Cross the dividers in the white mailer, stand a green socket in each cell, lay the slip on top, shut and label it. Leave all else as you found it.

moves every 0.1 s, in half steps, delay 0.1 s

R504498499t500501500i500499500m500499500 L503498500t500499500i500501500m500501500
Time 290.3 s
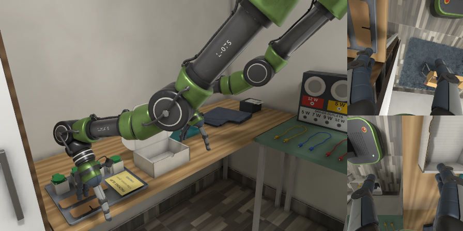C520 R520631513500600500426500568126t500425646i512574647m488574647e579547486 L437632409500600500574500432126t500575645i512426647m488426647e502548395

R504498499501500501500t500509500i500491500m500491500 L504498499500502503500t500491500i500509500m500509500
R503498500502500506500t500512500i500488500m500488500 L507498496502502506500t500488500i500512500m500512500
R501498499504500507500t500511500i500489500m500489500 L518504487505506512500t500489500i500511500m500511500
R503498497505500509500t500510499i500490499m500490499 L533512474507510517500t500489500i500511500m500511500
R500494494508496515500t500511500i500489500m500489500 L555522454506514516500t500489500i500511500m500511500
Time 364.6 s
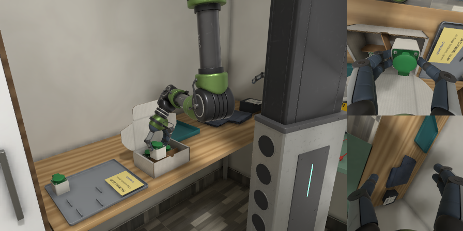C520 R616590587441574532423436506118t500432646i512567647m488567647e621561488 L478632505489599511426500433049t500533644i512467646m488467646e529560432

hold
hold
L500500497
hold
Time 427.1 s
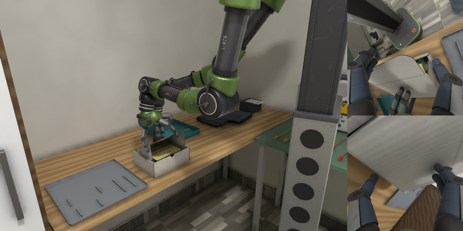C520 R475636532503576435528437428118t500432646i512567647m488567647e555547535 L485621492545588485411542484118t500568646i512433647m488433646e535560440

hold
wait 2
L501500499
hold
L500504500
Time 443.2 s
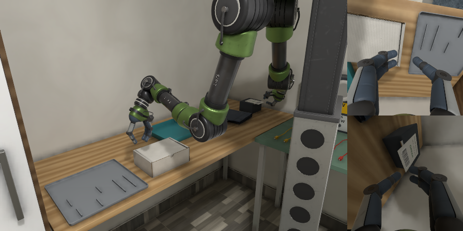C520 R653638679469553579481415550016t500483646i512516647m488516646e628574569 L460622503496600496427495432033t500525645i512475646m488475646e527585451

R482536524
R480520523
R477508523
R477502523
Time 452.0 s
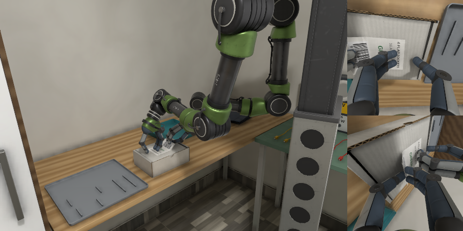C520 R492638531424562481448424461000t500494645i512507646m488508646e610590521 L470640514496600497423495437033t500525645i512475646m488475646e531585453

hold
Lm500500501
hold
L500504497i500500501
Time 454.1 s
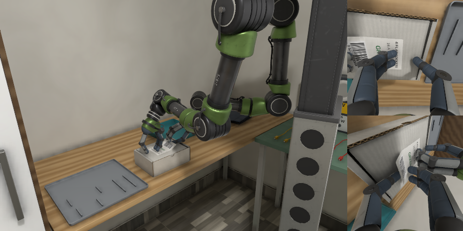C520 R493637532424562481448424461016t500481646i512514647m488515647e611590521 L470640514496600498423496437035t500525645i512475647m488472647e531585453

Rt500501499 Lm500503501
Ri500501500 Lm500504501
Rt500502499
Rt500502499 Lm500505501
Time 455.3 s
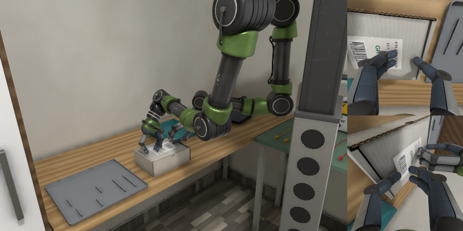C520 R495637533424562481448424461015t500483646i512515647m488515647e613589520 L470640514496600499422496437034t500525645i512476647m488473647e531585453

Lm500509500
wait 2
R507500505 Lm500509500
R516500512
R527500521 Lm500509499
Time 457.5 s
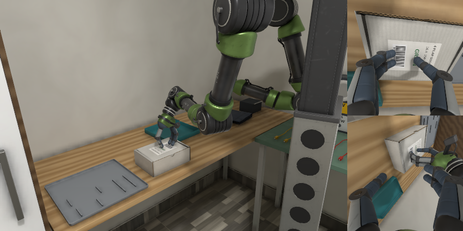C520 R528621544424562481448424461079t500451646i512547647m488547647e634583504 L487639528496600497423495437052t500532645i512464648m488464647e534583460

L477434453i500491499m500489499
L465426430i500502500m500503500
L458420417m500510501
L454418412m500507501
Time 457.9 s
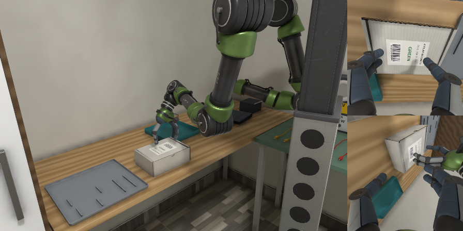C520 R528621544424562481448424461079t500451646i512547647m488547647e634583504 L484629521496600497423495437083t500549645i512450647m488447646e534585455

L456420414499502501500
L460430428
L470446441499500501500
L481464463
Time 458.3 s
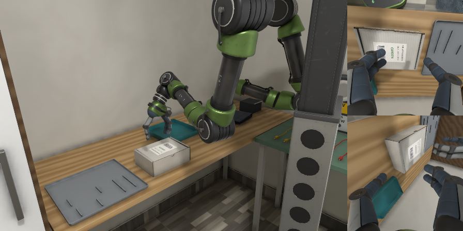C520 R527621544424562481448424461079t500451646i512547647m488547647e634583504 L477617509496600497422495437080t500549645i512451647m488452647e534587449

L490482477
L496492490
hold
hold
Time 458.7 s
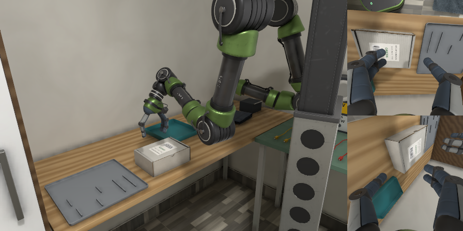C520 R527621544424562481448424461079t500451646i512547647m488547647e634583504 L475614505496600497423495437080t500549645i512451647m488452647e534587448

L501498499
hold
hold
hold
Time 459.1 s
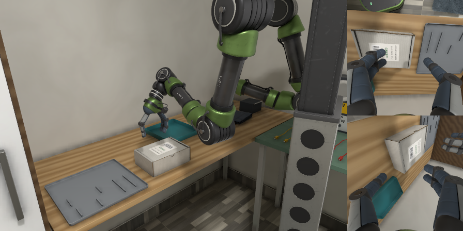C520 R527621544424562481448424461079t500451646i512547647m488547647e634583504 L475613505495600497423494437080t500549645i512451647m488452647e534587448

hold
hold
hold
hold
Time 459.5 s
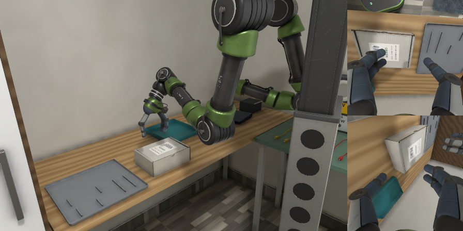C520 R527621544424562481448424461079t500451646i512547647m488547647e634583504 L475613505495600497423494437080t500549645i512451647m488452647e534587448

done
